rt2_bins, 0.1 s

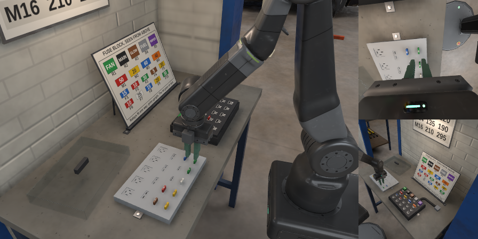R 424 -16 52, 0 -1 -100, -98 18 0, 17. Base. Camera 279 631 653, 23 -79 -58, -96 -27 -1

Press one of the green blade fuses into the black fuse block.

0 128 134 121 128 128 128 216 128 128 128
